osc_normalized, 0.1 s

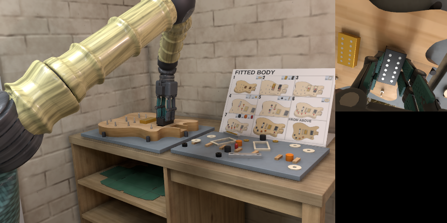R 856 -120 977, -5 9 -99, -18 -98 -8, 38. Camera -277 -815 1257, 84 51 -20, 50 -86 -6

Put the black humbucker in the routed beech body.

[-0.001, 0.005, -0.010, -0.038, -0.011, -0.002, 0.50]
